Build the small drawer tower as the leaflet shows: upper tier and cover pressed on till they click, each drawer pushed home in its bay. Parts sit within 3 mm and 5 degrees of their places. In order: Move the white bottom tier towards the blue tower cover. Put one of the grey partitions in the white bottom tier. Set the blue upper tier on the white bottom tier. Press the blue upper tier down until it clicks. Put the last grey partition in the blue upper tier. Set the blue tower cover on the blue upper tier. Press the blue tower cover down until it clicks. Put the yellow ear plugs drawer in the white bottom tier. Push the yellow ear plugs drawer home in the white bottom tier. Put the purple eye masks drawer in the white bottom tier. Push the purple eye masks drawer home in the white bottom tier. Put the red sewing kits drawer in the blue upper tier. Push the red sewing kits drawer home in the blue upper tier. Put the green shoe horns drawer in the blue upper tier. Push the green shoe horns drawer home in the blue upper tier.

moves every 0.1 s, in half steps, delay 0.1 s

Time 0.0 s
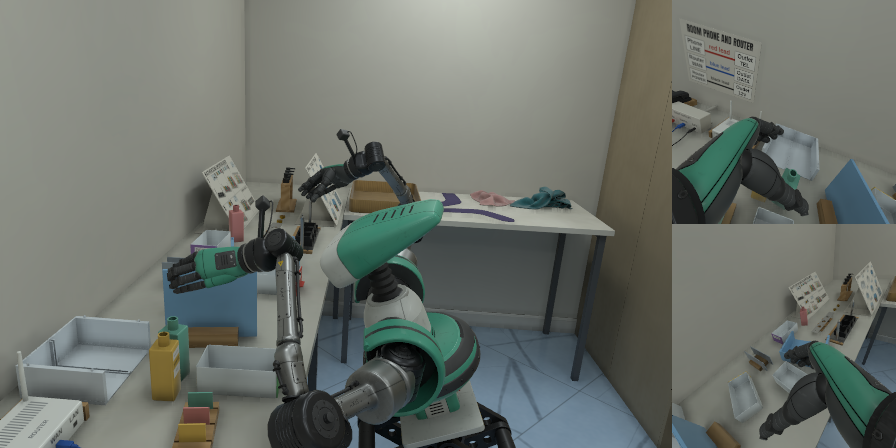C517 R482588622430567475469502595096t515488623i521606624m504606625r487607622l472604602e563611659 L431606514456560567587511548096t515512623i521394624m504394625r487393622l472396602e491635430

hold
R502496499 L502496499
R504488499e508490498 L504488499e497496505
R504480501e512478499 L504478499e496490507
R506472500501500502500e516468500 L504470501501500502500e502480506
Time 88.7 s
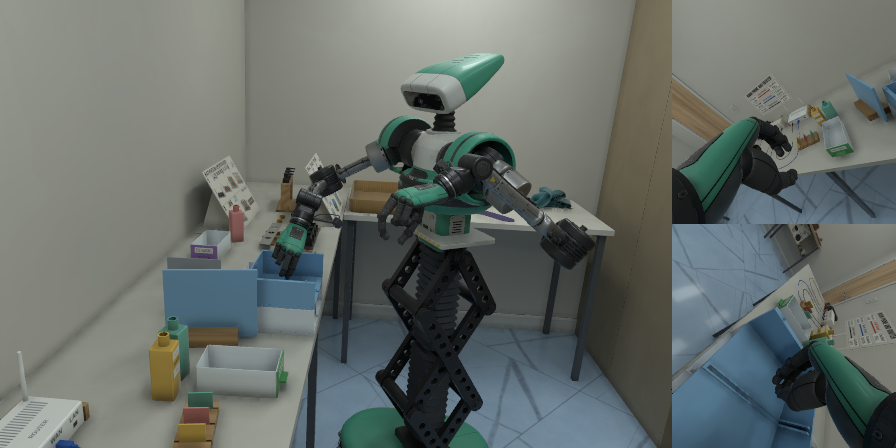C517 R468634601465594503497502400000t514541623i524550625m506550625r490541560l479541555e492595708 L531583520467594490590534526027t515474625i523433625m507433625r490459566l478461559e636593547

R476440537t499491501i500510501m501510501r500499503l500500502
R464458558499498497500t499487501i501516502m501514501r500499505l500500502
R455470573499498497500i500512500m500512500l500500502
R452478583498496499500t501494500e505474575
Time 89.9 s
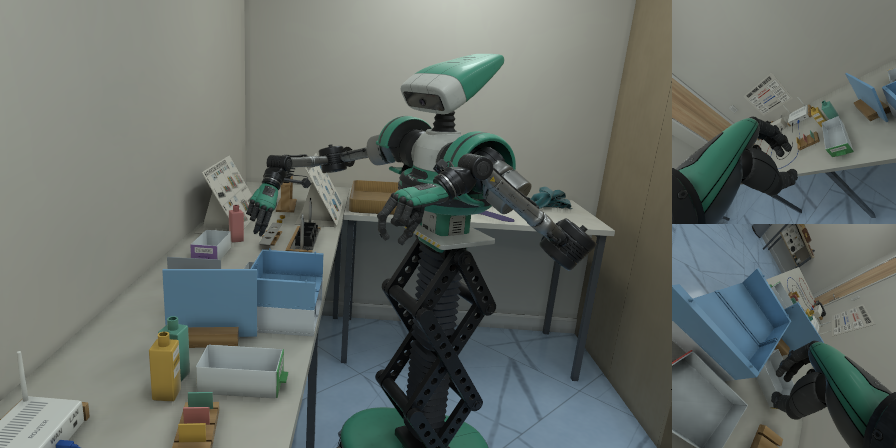C517 R444621644468595497503498400022t515528624i523565625m506565625r490540566l479539559e498583742 L531583520467594490590534526027t515474625i523433625m507433625r490459566l478461559e636593547

hold
hold
hold
hold
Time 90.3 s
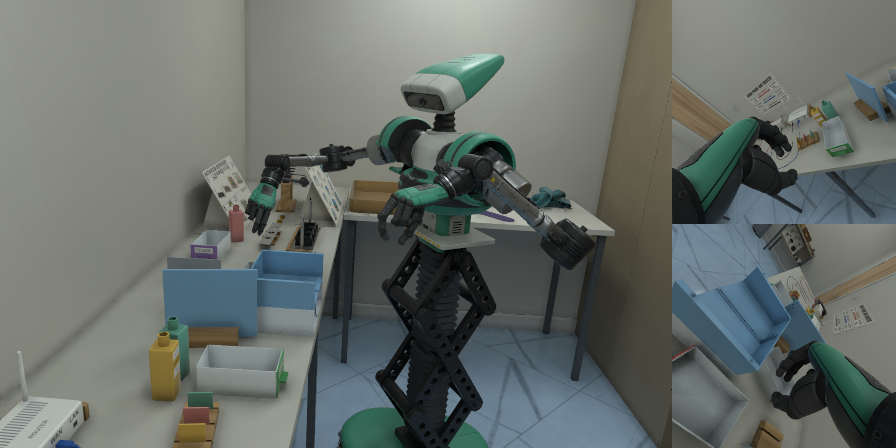C517 R444621645468595498503498400022t515528624i523565625m506565625r490540566l479539559e498582742 L531583520467594490590534526027t515474625i523433625m507433625r490459566l478461559e636593547

hold
hold
hold
R501500498
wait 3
B502501499
B508504496
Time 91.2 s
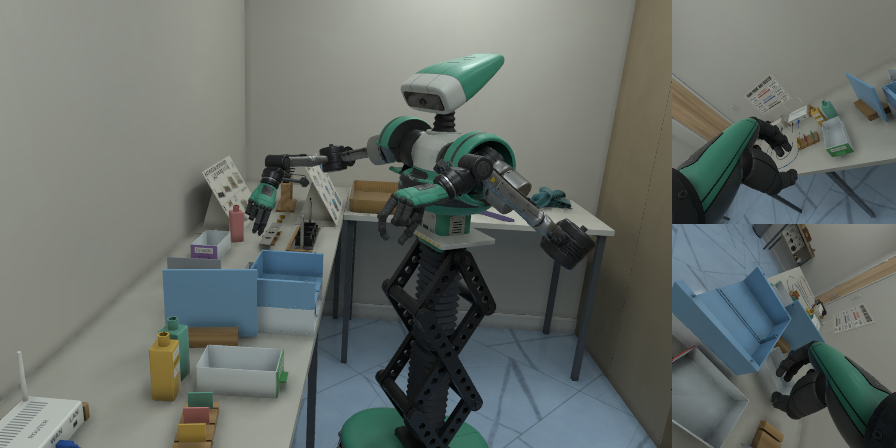C517 R444621644468595498503498400022t515528624i523565625m506565625r490540566l479539559e498583741 L531583520467594490590534526027t515474625i523433625m507433625r490459566l478461559e636593547

B517509492
B525514488
B532517484
B536519482
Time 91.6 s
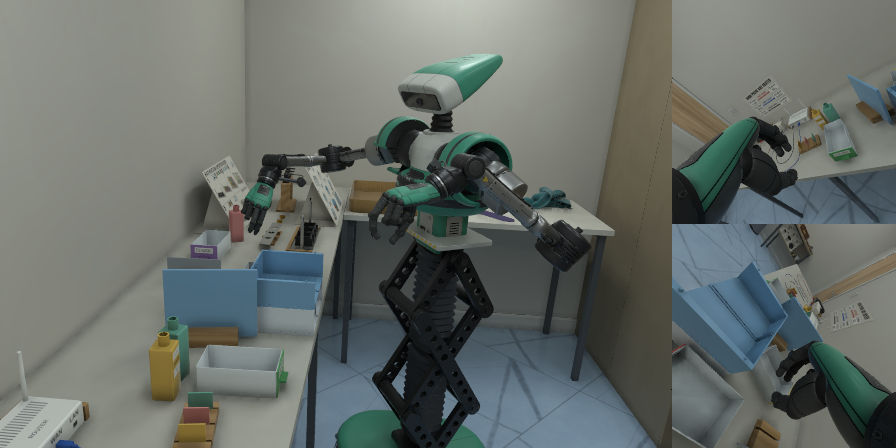C517 R438620642468595498500498400022t515528624i523565625m506565625r490540566l479539559e494583736 L521583515467594491591534523027t515474625i523433625m507433625r490459566l478461559e625593536

B537520482
R501500503 B536520482
B533518484
R503498504 B528514487
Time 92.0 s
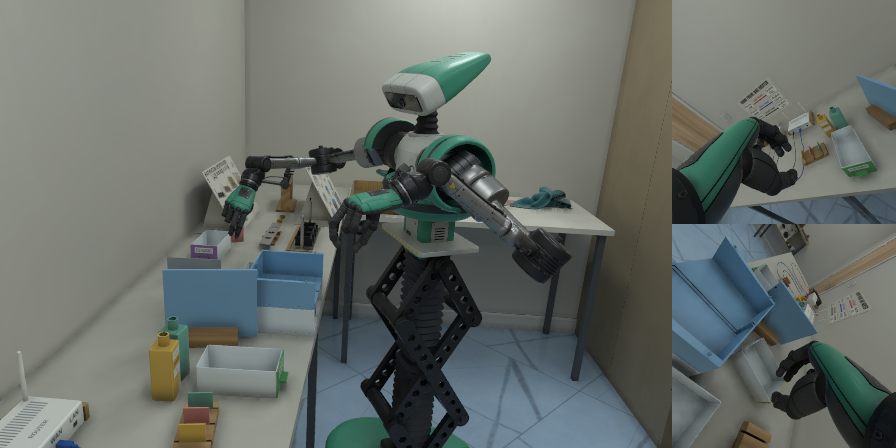C517 R424621634468595501494498400022t515528624i523565625m506565625r490540566l479539559e487583727 L499583503467594494592534518027t515474625i523433625m507433625r490459566l478461559e607593521

B520510490
B511506494
hold
hold
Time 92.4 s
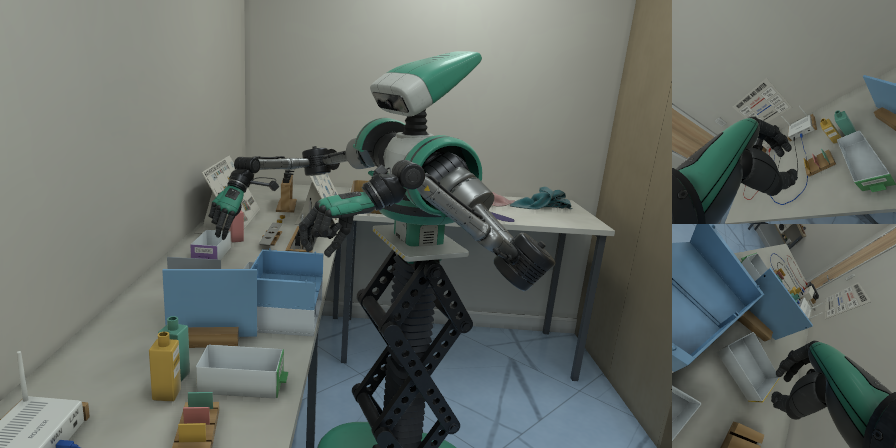C517 R419621632469595501492499400022t515528624i523565625m506565625r490540566l479539559e484583724 L491584499467594494593534516027t515474625i523433625m507433625r490459566l478461559e600593515

hold
hold
hold
E498500
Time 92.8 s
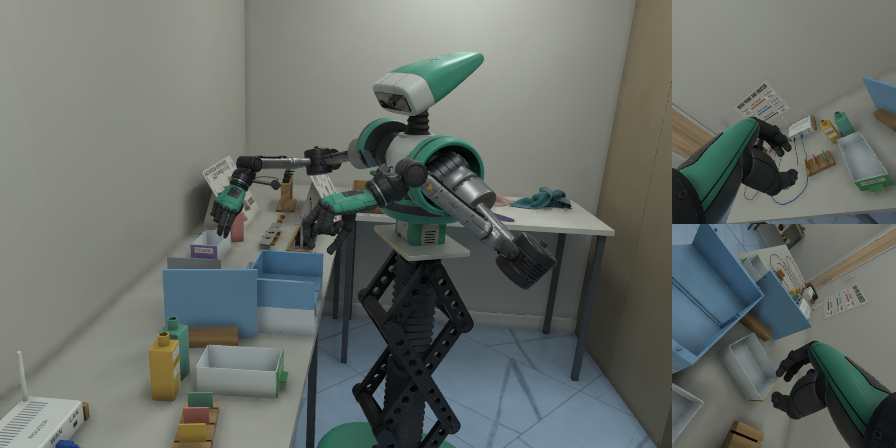C517 R420621633468595501492498400022t515528624i523565625m506565625r490540566l479539559e484582724 L493583500466594494593534516027t515474625i523433625m507433625r490459566l478461559e601593515

E482500
E453500
E425500
E412500
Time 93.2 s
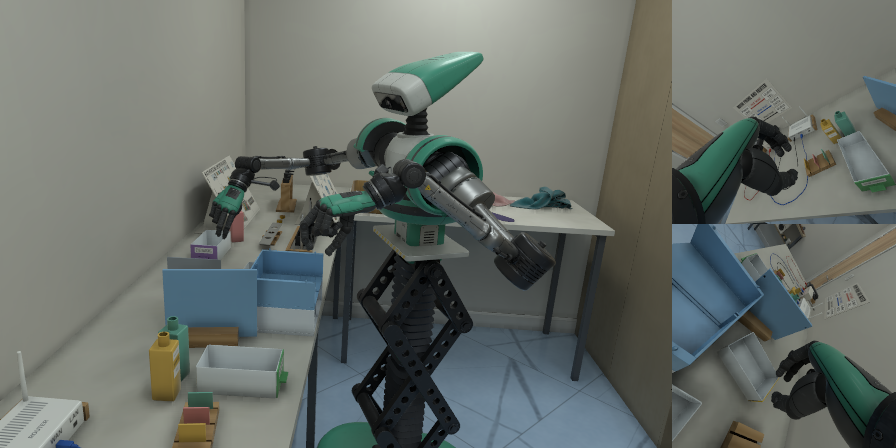C517 R420621633468595501492498400022t515528624i523565625m506565625r490540566l479539559e484583724 L493583500466594494593534516027t515474625i523433625m507433625r490459566l478461559e601593515

E421500
E449500
hold
hold
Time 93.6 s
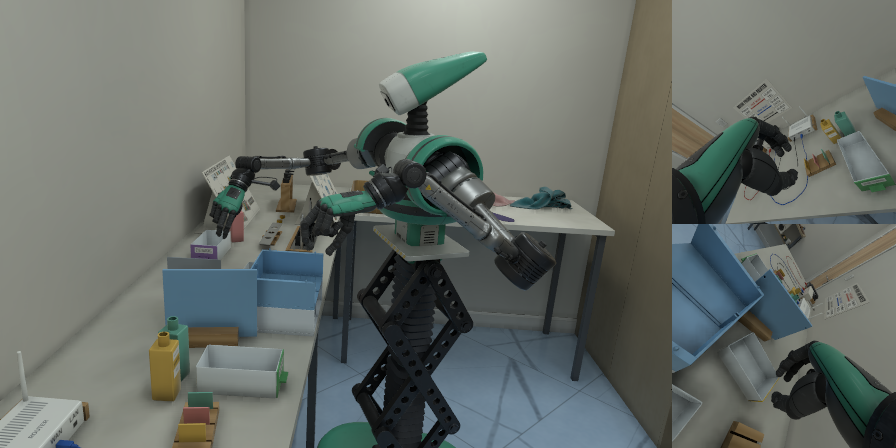C517 R420621633468595501492498400022t515528624i523565625m506565625r490540566l479539559e484583724 L493583500466594494593534516027t515474625i523433625m507433625r490459566l478461559e601593515

hold
hold
hold
hold
R490506510
